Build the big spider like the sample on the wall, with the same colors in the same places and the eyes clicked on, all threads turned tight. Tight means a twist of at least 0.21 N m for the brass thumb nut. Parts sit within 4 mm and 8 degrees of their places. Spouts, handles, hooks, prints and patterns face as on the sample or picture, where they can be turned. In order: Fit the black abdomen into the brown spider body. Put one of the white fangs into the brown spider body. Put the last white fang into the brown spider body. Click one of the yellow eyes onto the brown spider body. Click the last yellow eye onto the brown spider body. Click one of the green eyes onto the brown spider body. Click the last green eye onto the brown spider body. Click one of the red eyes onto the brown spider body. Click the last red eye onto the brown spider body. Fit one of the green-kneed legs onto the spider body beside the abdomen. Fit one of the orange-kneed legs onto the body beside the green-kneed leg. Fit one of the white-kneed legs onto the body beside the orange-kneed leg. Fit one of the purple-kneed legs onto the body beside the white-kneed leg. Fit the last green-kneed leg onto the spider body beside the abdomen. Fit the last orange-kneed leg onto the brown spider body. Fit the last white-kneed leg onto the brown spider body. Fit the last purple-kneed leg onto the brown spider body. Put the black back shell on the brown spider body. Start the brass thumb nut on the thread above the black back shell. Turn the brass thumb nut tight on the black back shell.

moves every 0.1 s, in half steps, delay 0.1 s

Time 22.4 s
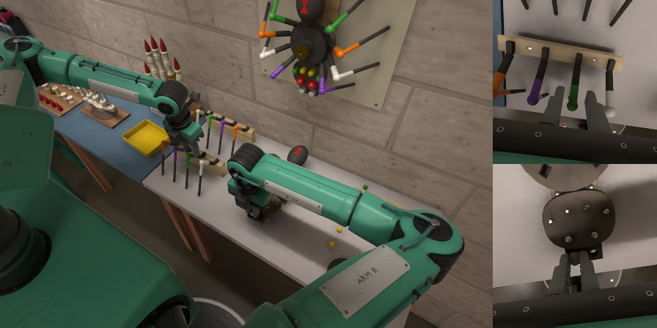C550 R489688361499600500583501444014e564627305 L444674408502600502582500443030e354594420

R501512498
R501510498
R501506498
R501504498
hold
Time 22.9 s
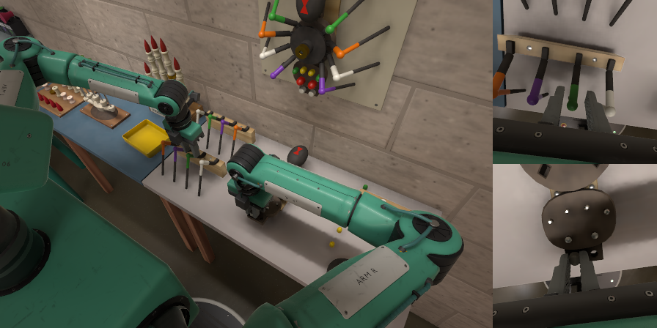C550 R489688361500600500583500444014e563628305 L444674408502600502582500443030e354594420

hold
R500498497
hold
hold
hold
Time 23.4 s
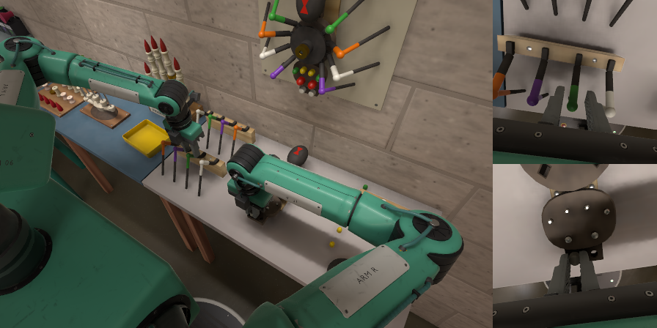C550 R489688361500600500583500444014e563628305 L444674408502600502582500443030e354594420

R501500498500500500510
R500502500500500500504
R500496500
R498480499
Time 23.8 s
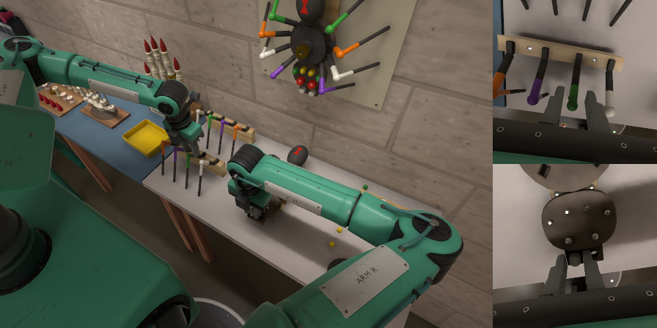C550 R489689361500600500583500444018e563628305 L444674408502600502582500443030e354594420

R506466499 L500498497
R521462498
R547468499
R582480502
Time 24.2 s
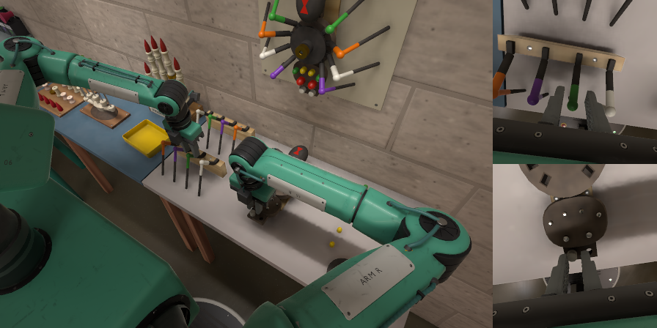C550 R492682361500600500583500444018e565625304 L443674408502600502582500443030e354594420

R613492504501500498512
R627500504
R630500504
R630500504
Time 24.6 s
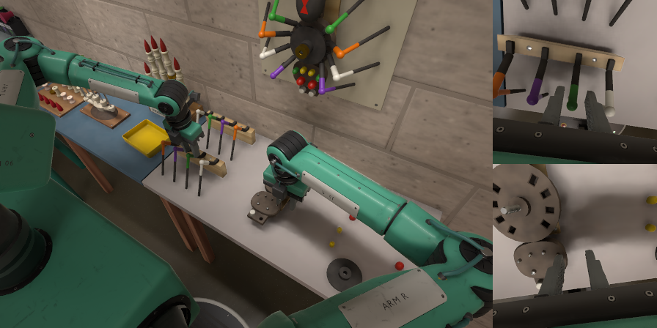C550 R516681362500600500583500444030e572621291 L444674408502600502582500443030e354594420

R631500505
R630500504
R630502504
R627504504
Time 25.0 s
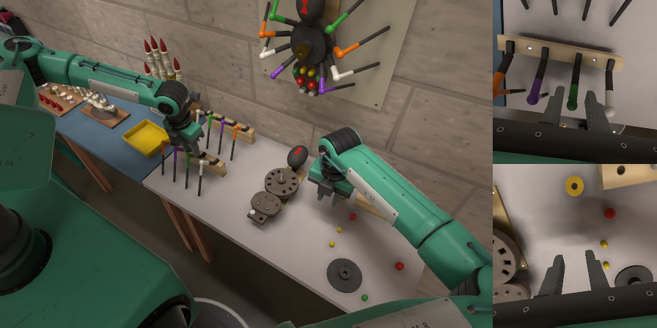C550 R544681364500600500583500444030e577619278 L444674408502600502582500443030e354594420

R629504506
R623506507
R607512508
R580522505
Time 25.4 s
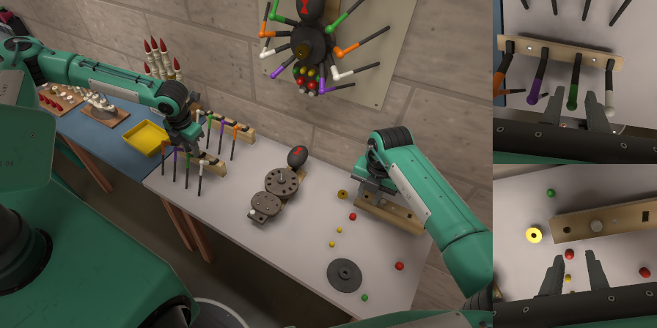C550 R571683365500600500583500444030e578618272 L444674408502600502582500443030e354594420

R550528502
R522530501
R504524501
hold
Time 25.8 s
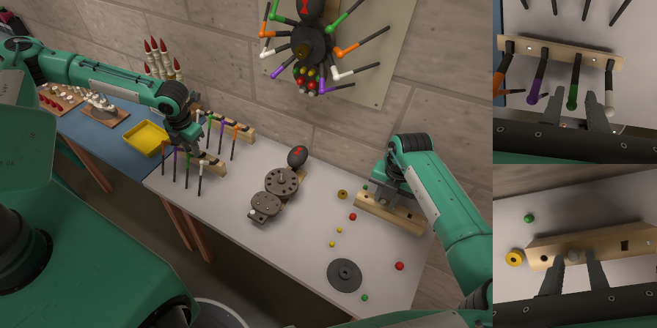C550 R581689366500600500583500444030e578620273 L444674408502600502582500443030e354594420

hold
hold
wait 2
R497500500
R497502500500502500470
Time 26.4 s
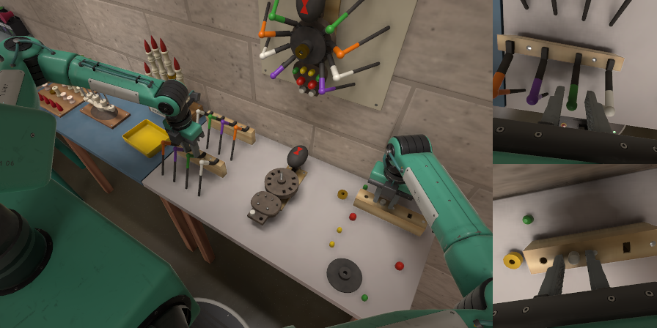C550 R581690366500600500583500444030e578621273 L444674408502600502582500443030e354594420

hold
R498498499500500500500
hold
hold
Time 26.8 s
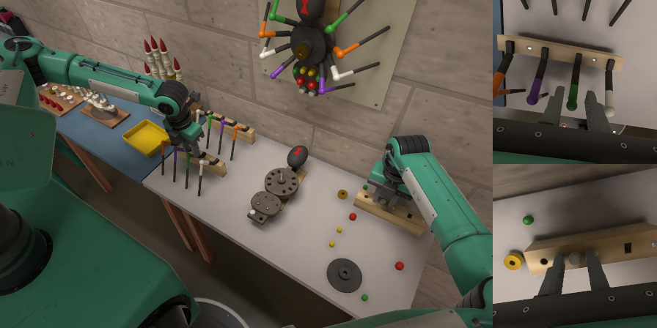C550 R580690366500600500582500443026e577621274 L444674408502600502582500443030e354594420

hold
R498496499
R498486499
R498472499
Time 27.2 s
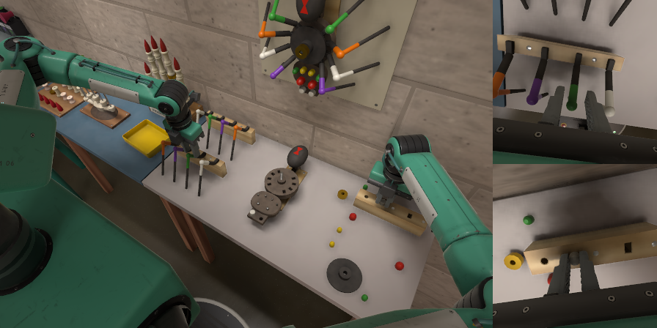C550 R580690366500600500582500443014e577621274 L444674408502600502582500443030e354594420

R498460499e502480504
R498454499
R496452499
R487454498
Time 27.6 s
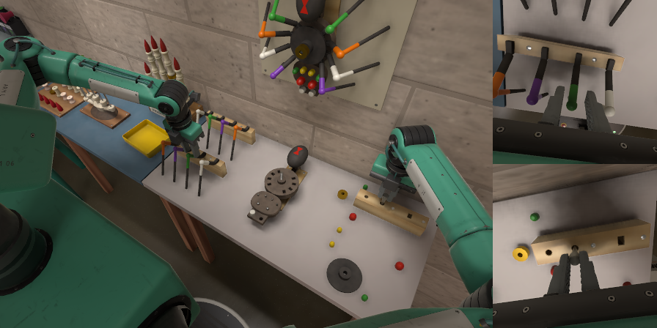C550 R580682366500600500582500443014e578617273 L444674408502600502582500443030e354594420

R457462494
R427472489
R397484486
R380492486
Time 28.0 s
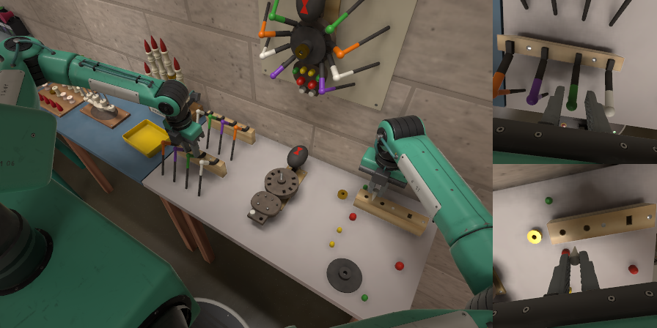C550 R569675365501600500582500443014e579615272 L444674408502600502582500443030e354594420

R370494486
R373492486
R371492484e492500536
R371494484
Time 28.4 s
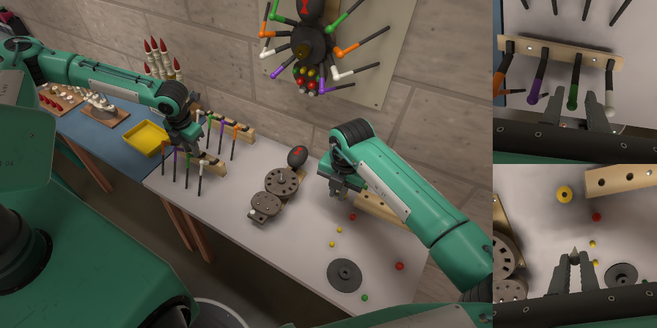C550 R542674362501600500582500443014e578615275 L444674408502600502582500443030e354594420

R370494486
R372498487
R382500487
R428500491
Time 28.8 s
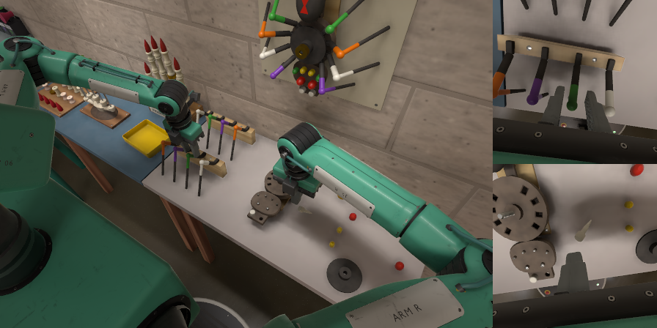C550 R515673359501600500582500443000e575616286 L444674408502600502582500443030e354594420

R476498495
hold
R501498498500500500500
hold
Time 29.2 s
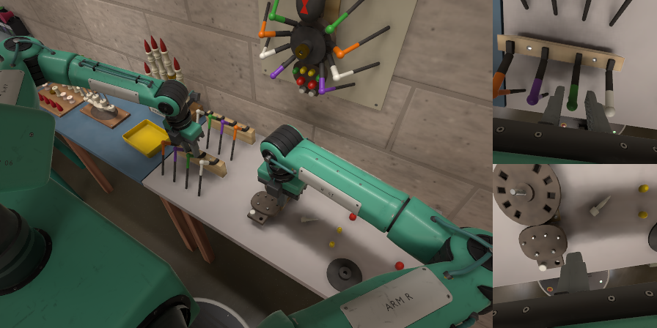C550 R510673359500600500582500443000e573617291 L444674408502600502582500443030e354594420

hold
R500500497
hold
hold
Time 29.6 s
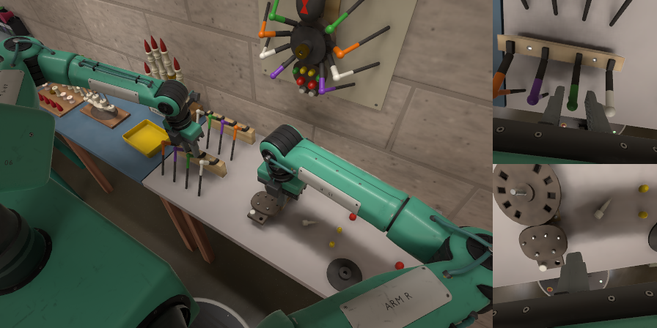C550 R509673359501600500582499443000e573617291 L444674408502600502582500443030e354594420

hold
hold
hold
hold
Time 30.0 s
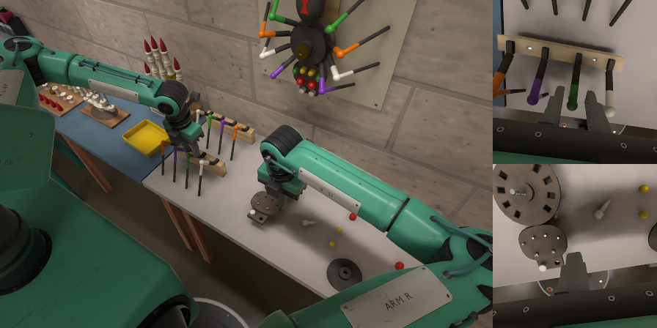C550 R509673359501600500582499443000e573617291 L444674408502600502582500443030e354594420

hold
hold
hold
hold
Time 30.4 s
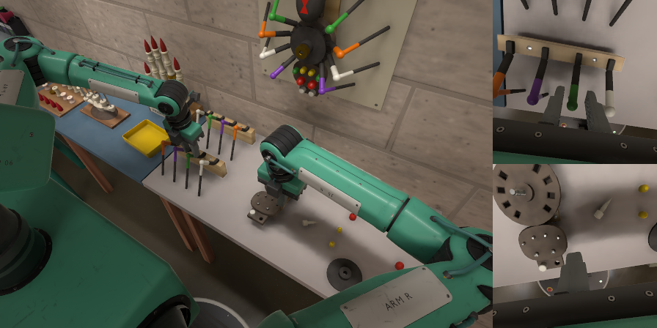C550 R509673359501600500582499443000e573617291 L444674408502600502582500443030e354594420

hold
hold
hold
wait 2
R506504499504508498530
